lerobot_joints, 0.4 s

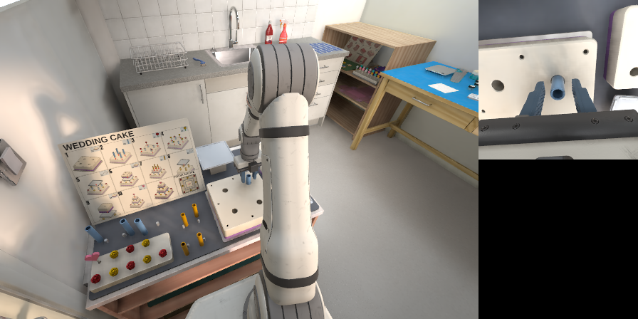R joints 14 29 117 -1 35 -16, 512 -117 106, 0 -1 -100, 3 -100 1, 40. Torso joints 508. Base. Camera 1 120 744, 68 -26 -69, -36 -93 0
{"j1.pos": 14.4, "j2.pos": 28.6, "j3.pos": 116.6, "j4.pos": -0.6, "j5.pos": 34.8, "j6.pos": -15.8, "grip.pos": 37, "t1.pos": 508.2, "forward.pos": 0.0, "left.pos": 0.0, "turn_left.pos": 0.0}

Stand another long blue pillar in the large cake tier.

{"j1.pos": 12.8, "j2.pos": 21.7, "j3.pos": 115.5, "j4.pos": -0.6, "j5.pos": 42.6, "j6.pos": -15.8, "grip.pos": 37, "t1.pos": 508.2, "forward.pos": 0.0, "left.pos": 0.0, "turn_left.pos": 0.0}
